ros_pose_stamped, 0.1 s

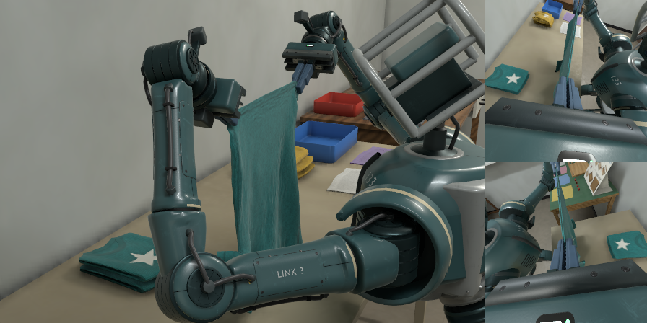R 338 -126 440, -2 84 -54, 100 2 -1, 3. L 335 189 440, 1 -85 -53, -100 -1 0, 3. Base. Camera -121 1066 676, 42 -86 -30, -90 -44 0
right_pose: {position: {x: 0.3376, y: -0.1256, z: 0.4403}, orientation: {x: -0.615, y: -0.625, z: -0.334, w: 0.346}}
right_gripper: {position: 0.0032}
left_pose: {position: {x: 0.3354, y: 0.1891, z: 0.4399}, orientation: {x: 0.624, y: -0.614, z: 0.343, w: 0.341}}
left_gripper: {position: 0.0025}
base: {forward: 0.0000, left: 0.0000, turn_left: 0.000}

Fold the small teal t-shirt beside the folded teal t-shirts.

right_pose: {position: {x: 0.3378, y: -0.1263, z: 0.4401}, orientation: {x: -0.615, y: -0.625, z: -0.334, w: 0.345}}
right_gripper: {position: 0.0012}
left_pose: {position: {x: 0.3356, y: 0.1893, z: 0.4396}, orientation: {x: 0.624, y: -0.614, z: 0.342, w: 0.341}}
left_gripper: {position: 0.0017}
